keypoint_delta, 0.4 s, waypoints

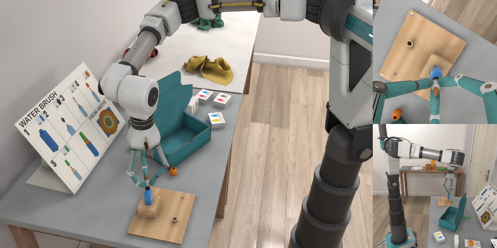R -110 765 750, 0 100 -1, -97 0 24, 6, tips 0 -9 199, 10 6 199, -7 4 199. Base. Camera 893, 0 60 80, 100 0 0

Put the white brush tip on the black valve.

R501512501492500501504500498t500507498i490494496m509495496 B500500500
